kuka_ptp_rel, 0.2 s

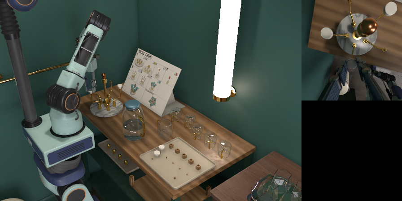R joints -18 45 49 101 -43 53 54, 342 401 974, 3 0 -100, 51 -86 1, 28. Torso joints 425. Base. Camera -392 -1197 1894, 51 70 -51, 80 -59 -2

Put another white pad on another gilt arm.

PTP_REL {A1 -0.55, A2 1.00, A3 -0.87, A4 -0.16, A5 -0.67, A6 -0.77, A7 0.28}
GRIP(20.1)
